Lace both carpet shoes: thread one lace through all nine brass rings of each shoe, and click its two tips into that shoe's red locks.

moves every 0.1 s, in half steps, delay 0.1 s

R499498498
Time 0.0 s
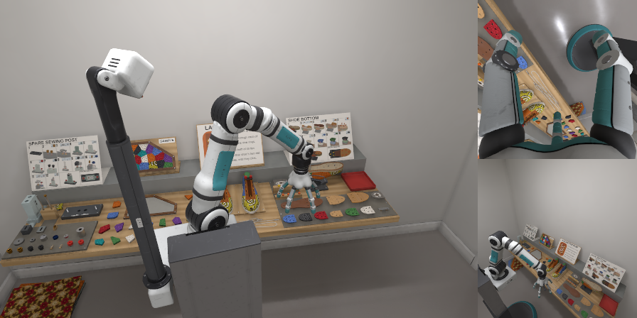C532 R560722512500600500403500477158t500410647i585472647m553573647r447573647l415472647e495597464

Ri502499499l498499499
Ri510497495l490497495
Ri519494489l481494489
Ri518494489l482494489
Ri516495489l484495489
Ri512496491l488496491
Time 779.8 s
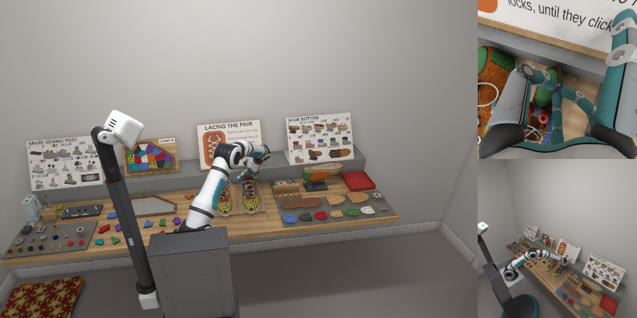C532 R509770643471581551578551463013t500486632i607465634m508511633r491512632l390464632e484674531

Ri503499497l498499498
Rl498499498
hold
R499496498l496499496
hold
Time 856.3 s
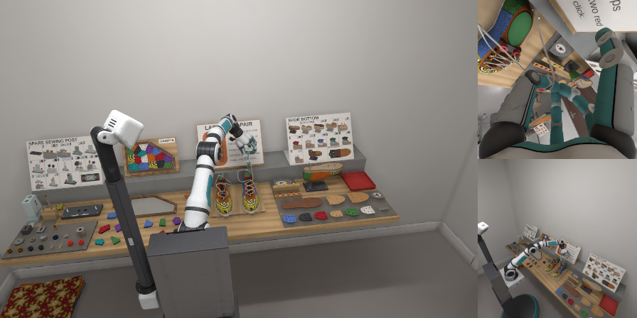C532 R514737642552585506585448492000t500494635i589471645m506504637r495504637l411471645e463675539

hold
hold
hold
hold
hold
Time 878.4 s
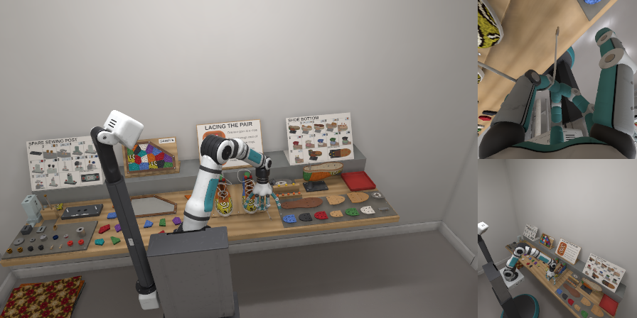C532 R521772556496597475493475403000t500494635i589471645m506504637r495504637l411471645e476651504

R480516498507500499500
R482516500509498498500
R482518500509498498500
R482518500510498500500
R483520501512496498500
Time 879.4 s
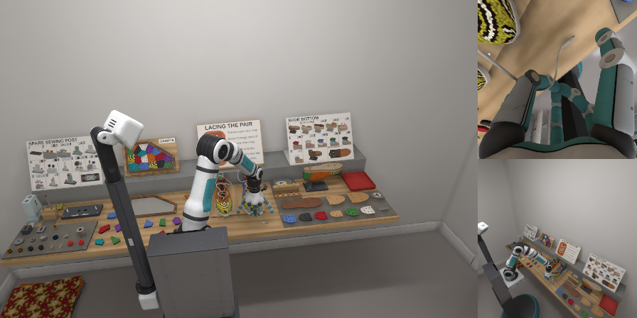C532 R512784557500600491497491400000t500494635i589471645m506504637r495504637l411471645e472649503

R484520506513496500500
R484522506513496500500
R484520506514494501500
R484518503513494503500
R487516503511496501500m490491490r510490489
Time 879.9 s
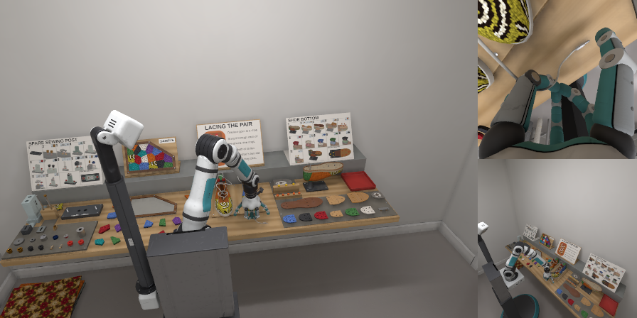C532 R507789560500600503501503400000t500494635i589471645m506504637r495504637l411471645e472649503

R491510502t500503495i507498497m496499495r504498494l494498497
R497502500503500500500t500486501i515495491m506513499r493514501l485495491
Rt500474503i519494488m513523501r486522501l482494489
Rt500476503i515495489m512519502r488519501l484495489
Rt500483501i511496491m510515502r490515501l489496491
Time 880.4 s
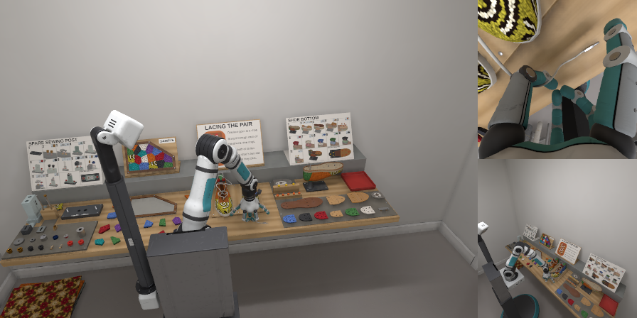C532 R506791560500600507502507400020t500482636i602467638m511514635r489514637l398467638e472649503

R500498500t500493499i506498495
Rr497505500l497499497
hold
Rm501501500
hold
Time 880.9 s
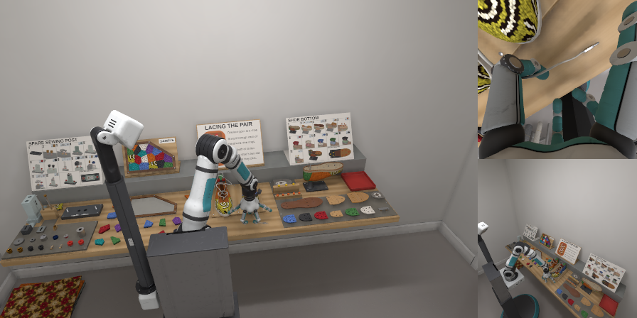C532 R506791560500600507502507400054t500465636i613464629m521529637r479529637l389464631e472649503

hold
Rt500499501
hold
Rt500499501
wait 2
R504496505503500500500t500496504m502503504r498503504
R509492511t500494508m504505508r496505508
R511490514503500500500t500492508m506508508r495506508
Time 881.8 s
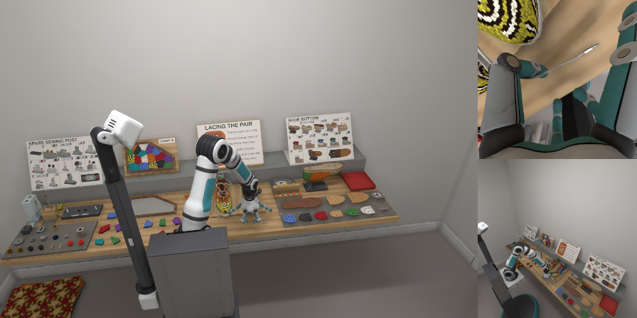C532 R507791562500600508502508400063t500461641i613464629m523532642r477532641l389464631e472649503

R511490514506500501500t500491505m506508505r494508505
R511490514t500493502
R513490513503500500500t500495501r497504501
R510492512503500500500
R510492512503500500500
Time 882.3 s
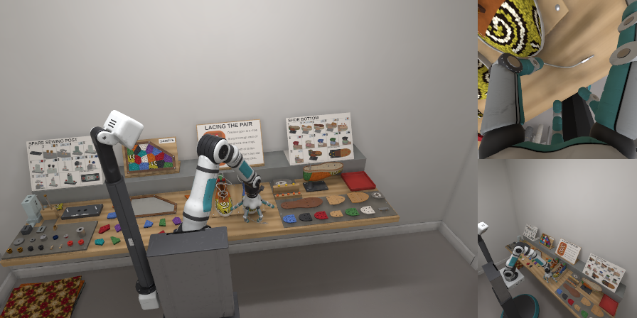C532 R510788566499599511502511401083t500451647i613464629m529540647r471540646l389464631e473649503

R505494506503500500500
R501496502
hold
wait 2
R509502495499496498500t500504500m498497500r502497500
R516504492497494497500t500507497m496494498r504494498
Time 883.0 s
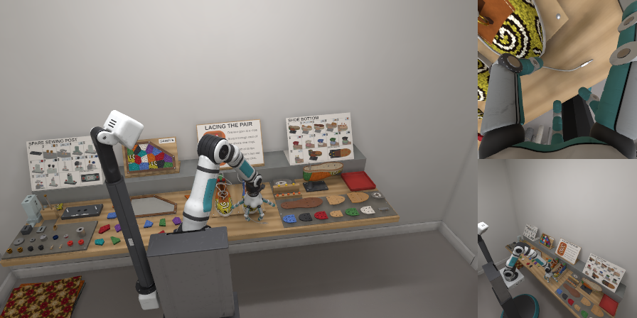C532 R511788567499599512503512401083t500451647i613464629m529540647r471540647l389464631e474650503

R521506491496492498500t500510493m494492494r506492494
R521506491496492498500t500511490m493491490r507491490
R522506489496492498500t500511489m494491488r506491488
R521504491495492497500t500510493m494492492r506492492
R519506492495492497500t500508496m494492496r506492496
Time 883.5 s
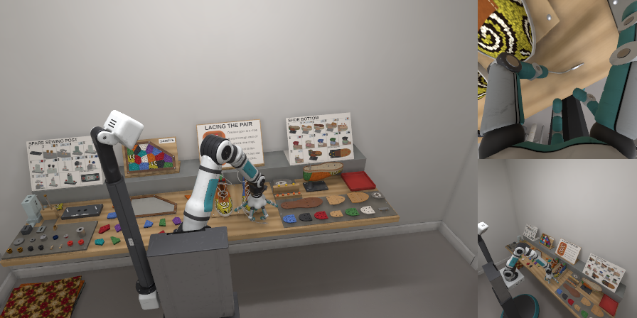C532 R517790564500600508510508401051t500467635i613464629m520527635r480527635l389464631e477651505

R516510492497492497500t500506499m494491499r506491499
R515514493499494498500m494491500r507491500
R512514495499496498500t500503500m493491500r507491500
R509516498t500504500m496496500r503496500
R504518499t500506499m497496499r503496499
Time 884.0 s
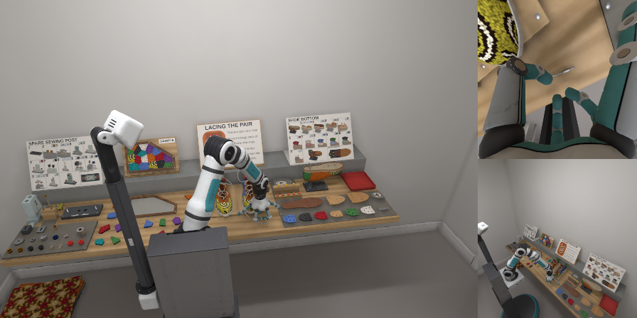C532 R521793563502600506516506401025t500475633i613464629m511515633r489515633l389464631e480654507

R503518500500500500500
R503518500t500505500
R502518499t500504500
R502518499t500504500
R502516499t500501499m499498499r501498499
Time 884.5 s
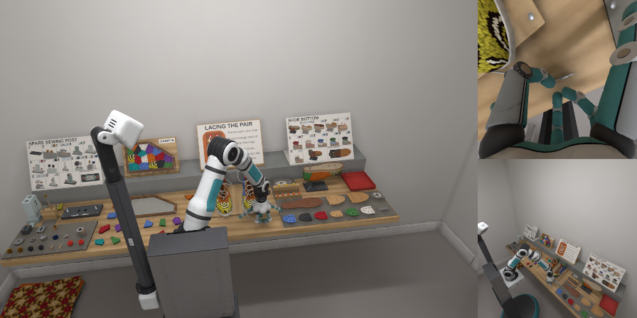C532 R522798564502600506516505401016t500482632i613464629m509512632r491512632l389464631e482656510

R503514500t500503498i496501504m497496498r503496498l501500500
R500508500t500500501i500499500m499500500r500500501l498500498
Rt500503499i499500501m499499499r501499499l499500499
Rt500500501i502500498m501502501r499502501
hold
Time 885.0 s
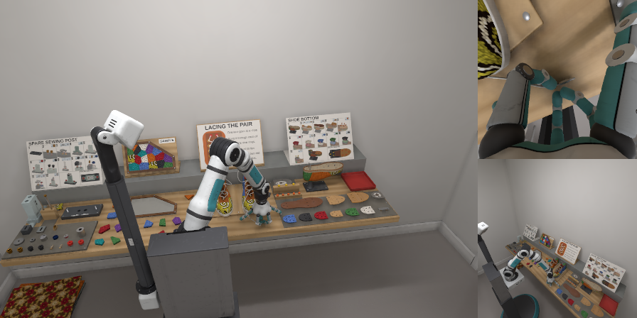C532 R522801564502600506516505401010t500486632i611463630m507510631r493510632l391465633e483658512

Ri501500499l496499496
hold
Rl497499498
hold
R502500499l497499496
R510502497500498500500l497499497
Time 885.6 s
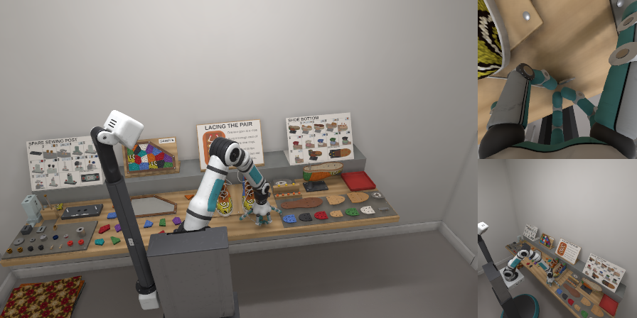C532 R522802564502600506516505401013t500485632i613464629m508511632r492511632l389464631e484658512

R519506495500496500500l498499498
R519510495
R513512497
R506514498
R502512499
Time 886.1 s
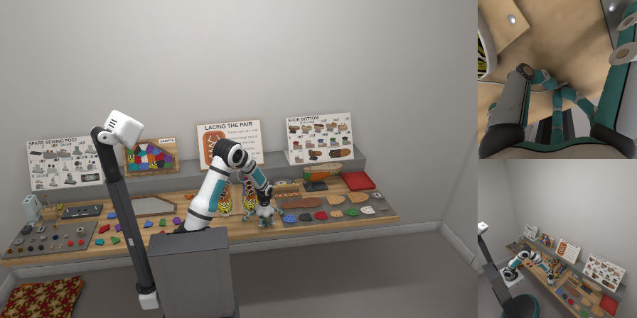C532 R526804563501600506518505402013t500485632i613464629m508511632r492511632l387463629e486660512

hold
R499504498
Rt500501500m500499501r500500501
R500502500500498500500t500505500m498497501r502497501
R500502500
Rt500505500m498497501r502497501
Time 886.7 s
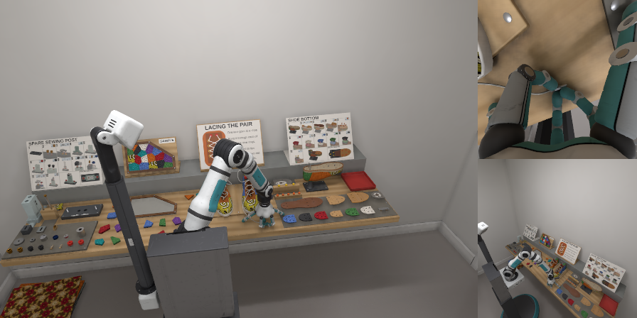C532 R526805563501600505518505402008t500488632i613464629m507509632r493509632l387463629e487660513

Rt500505500m497497501r503497501
Rt500500499m500501500r500501500
Rt500501498i498500502m499499498r502499498l502501502
Rt500503497i494502505m497497497r503498497l505502505
Rm497498498l506502505
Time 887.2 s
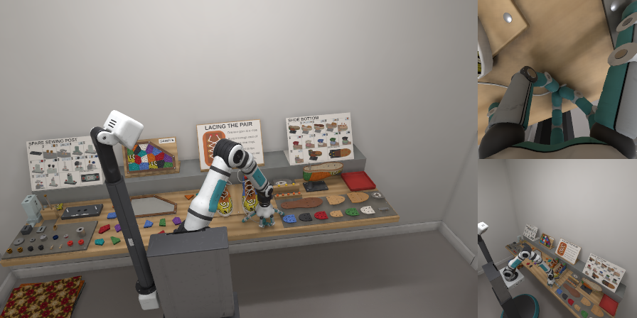C532 R526805563501600505518505402005t500490632i612464630m507508632r493508631l388464630e487661513

R499494498i494502505l506502505
R499484498i494502505l506502505
R499476498i494502505m497497498l506502505
R499472498i494502504l506502504
R499474498i494502504l506502504
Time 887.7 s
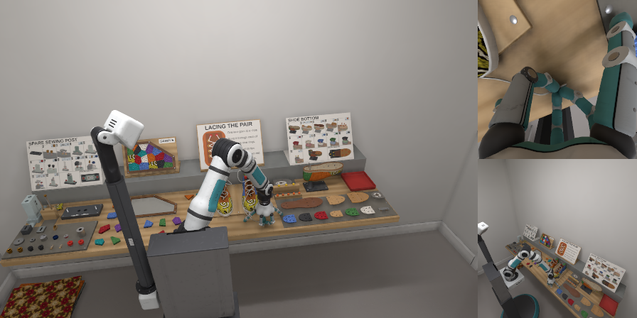C532 R526802563501600505518505402004t500491632i603467638m507509632r493508632l396467637e486659512

R499478498t500503498i493502504l507502504
R499486498i493502504l507502504
Ri494502504l507502504
Ri494502503l507502504
Ri496501502
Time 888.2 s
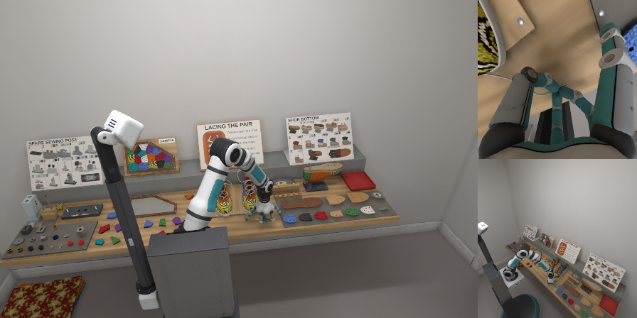C532 R526798563501600505518505402004t500491632i593470644m507508633r493508632l407470643e484657510

R499496498i498501501
R496486498500498500500i498501500
R489472499499494498500
R480454498497488500500i499500500l501500500
R475440498496486501500
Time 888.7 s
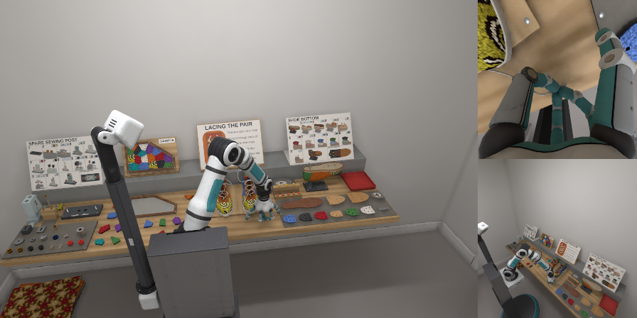C532 R524794563502600505522504402004t500491632i588471645m507508633r493508632l410471645e482655508

R475428498496484501500
R475422498496480501500
R477416498497478500500
R482408500499476498500
R488398502503472497500
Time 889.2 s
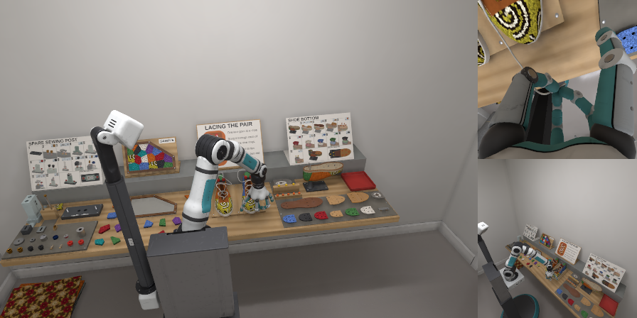C532 R518771563502600502541501409004t500491632i589471645m507508633r493508632l411471645e470646496

R494392502505470496500
R496392501505470496500
R497392503505470496500
R497390503505470496500
R498390504506470495500
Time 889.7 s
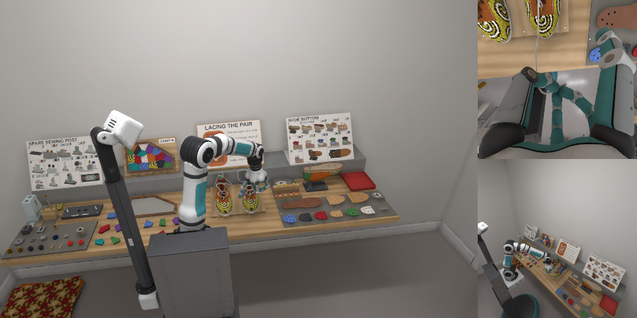C532 R516745564504600507563503422004t500491632i589471645m507508633r493508632l411471645e462641485

R501392507505468493500
R505394512506466492500
R515404527505464491500
R524418542507462489500
R537436563507458486500
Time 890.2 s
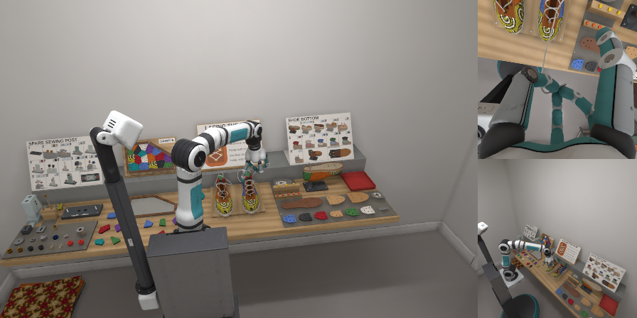C532 R519716570509598516586500449004t500491632i589471645m507508633r493508632l411471645e456640478

R547450575506454485500
R552462584507454484500
R551470587507454484500
R547480588505454481500
R540494592503452482500
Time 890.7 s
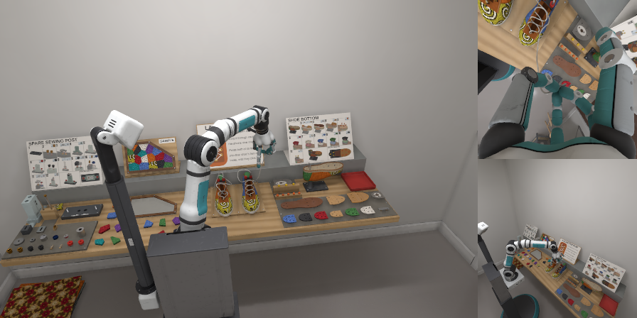C532 R532706593515596526599488490004t500491632i589471645m507508633r493508632l411471645e466644493

R526514590500452482500
R513532588497452484500
R497550581494452487500
R487564576492454491500
R482570572492456491500
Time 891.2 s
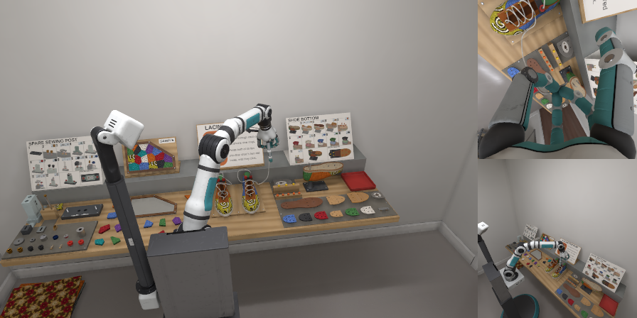C532 R535716617514595528591476534004t500491632i589471645m507508633r493508632l411471645e475654511

R479570569491456492500
R478570568491456492500
R477572566492458494500
R472570560492458496500
R464568553490458498500
